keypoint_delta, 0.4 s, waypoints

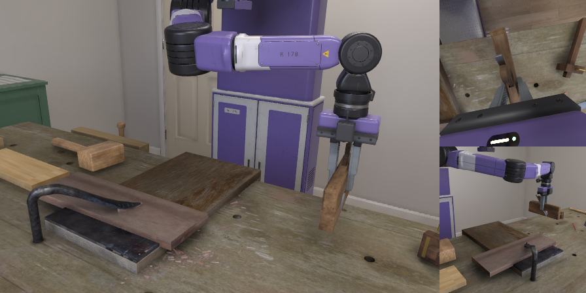R 258 322 708, 0 100 0, 89 0 -45, 25. Camera 436, 1 33 94, 100 -2 0

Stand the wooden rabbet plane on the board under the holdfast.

R340465521528501496474501506
